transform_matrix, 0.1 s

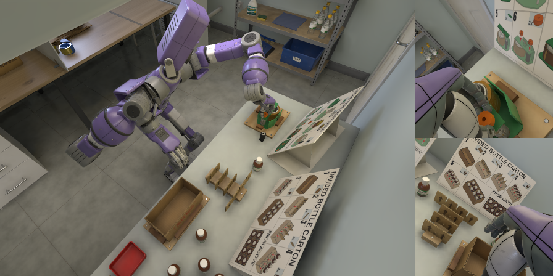R 410 -306 238, 0 0 -100, 100 0 0, 96, tips 15 -12 123, 21 106 124, 4 106 125, -13 107 122. L 550 195 92, 1 -1 -100, -25 -97 1, 18, tips 14 -30 124, 23 -63 124, 7 -64 125, -10 -43 56. Base. Camera 794 -569 935, -38 46 -81, 80 60 -3
right matrix: 0.001 1.000 -0.001 0.410 1.000 -0.001 -0.001 -0.306 -0.001 -0.001 -1.000 0.238; gripper: 0.096; thumb: 0.015 -0.012 0.123; index: 0.021 0.106 0.124; middle: 0.004 0.106 0.125; ring: -0.013 0.107 0.122
left matrix: 0.967 -0.255 0.007 0.550 -0.255 -0.967 -0.009 0.195 0.009 0.007 -1.000 0.092; gripper: 0.018; thumb: 0.014 -0.030 0.124; index: 0.023 -0.063 0.124; middle: 0.007 -0.064 0.125; ring: -0.010 -0.043 0.056
base: 0.000 0.000 0.000

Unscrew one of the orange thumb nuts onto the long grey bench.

right matrix: 0.000 1.000 0.000 0.410 1.000 0.000 0.000 -0.305 0.000 0.000 -1.000 0.238
left matrix: 0.963 0.269 0.006 0.549 0.269 -0.963 -0.003 0.196 0.005 0.004 -1.000 0.091; gripper: 0.003; thumb: 0.017 -0.054 0.115; index: 0.022 -0.053 0.121; middle: 0.006 -0.050 0.119
